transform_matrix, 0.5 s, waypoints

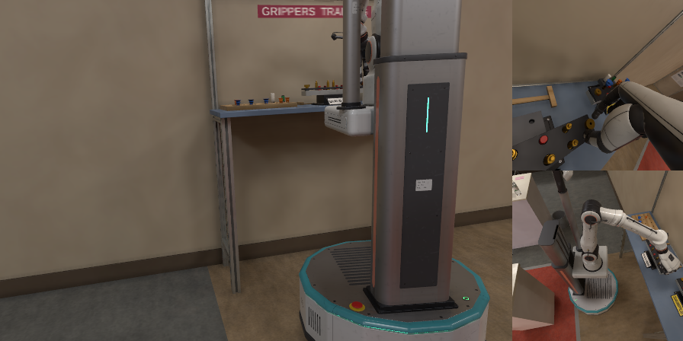R 593 -110 962, 0 -4 -100, 74 -68 3, 14, tips 31 40 177, 30 93 179, 8 57 91, -14 54 84, -30 54 77. Base. Camera -1214 513 934, 98 -4 -21, -5 -100 -5
matrix: 0.676 0.736 0.001 0.593 0.736 -0.676 -0.039 -0.110 -0.028 0.027 -0.999 0.962; gripper: 0.014; thumb: 0.031 0.040 0.177; index: 0.030 0.093 0.179; middle: 0.008 0.057 0.091; ring: -0.014 0.054 0.084; little: -0.030 0.054 0.077
base: 0.000 0.000 0.000

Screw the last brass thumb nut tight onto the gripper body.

matrix: 0.600 0.800 0.006 0.593 0.800 -0.600 -0.034 -0.109 -0.023 0.025 -0.999 0.974; gripper: 0.013; thumb: 0.030 0.039 0.177; middle: 0.008 0.056 0.092; ring: -0.014 0.054 0.083
